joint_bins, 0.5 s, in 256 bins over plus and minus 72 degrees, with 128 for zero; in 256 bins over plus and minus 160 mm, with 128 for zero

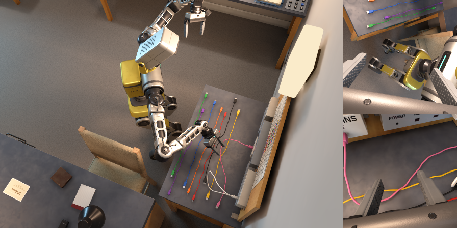R joints 77 93 -96 129 32 -77 84, 380 -484 129, 46 -54 -70, -62 -76 18, 58. L joints 106 43 -55 93 136 -107 14, 337 130 464, -20 -53 -82, -84 -34 43, 110. Torso joints 385. Base. Camera 133 -1011 1823, 0 43 -90, 98 -15 -8

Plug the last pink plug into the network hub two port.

134 162 117 127 142 137 117 134 127 129 128 129 128 129 128 255 131 128 128 128
